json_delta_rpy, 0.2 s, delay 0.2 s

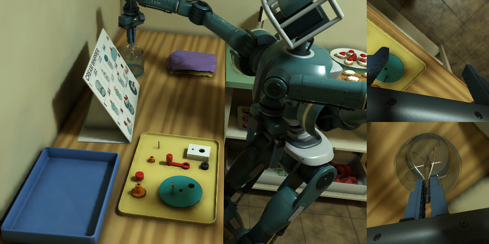R 398 -668 1022, 0 -1 -100, 89 45 0, 9. L 317 270 1090, 0 0 -100, 0 100 0, 110. Base. Camera 888 940 1758, -36 -74 -57, -92 39 7

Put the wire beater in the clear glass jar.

{"right": {"position": {"x": 0.0, "y": -0.4, "z": -14.6}, "grip": 0.00}}
